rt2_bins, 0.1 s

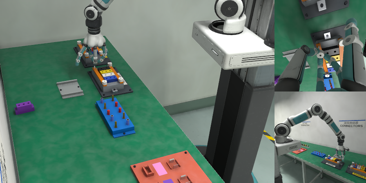R 579 -298 93, 0 0 -100, -49 87 0, 18, tips 0 -16 145, 100 -32 140, 10 14 146, -10 14 146, -89 -29 145. Base. Camera 797 1233 884, -23 -81 -53, -97 26 3

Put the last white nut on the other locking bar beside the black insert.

0 129 127 126 128 128 129 250 128 128 128 128 128 128 128 128 128 128 128 128 128 128 128 128 128 128
